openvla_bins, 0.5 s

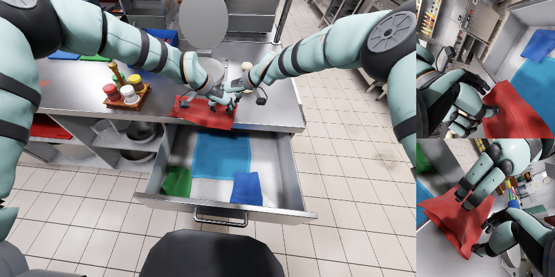R 82 -150 623, 2 32 95, -97 -22 9, 34, tips 13 16 105, 18 62 105, 4 63 105. L 45 -98 567, 5 34 94, -99 -13 10, 34, tips 13 -16 104, 18 -63 105, 3 -63 105. Base. Head 6 46. Camera 1325, -2 -57 -82

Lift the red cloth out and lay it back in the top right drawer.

127 131 134 124 124 117 109 128 128 128 128 128 128 128 128 128 136 132 130 128 128 128 108 128 128 128 128 128 128 128 128 128 128 128 128 128 128
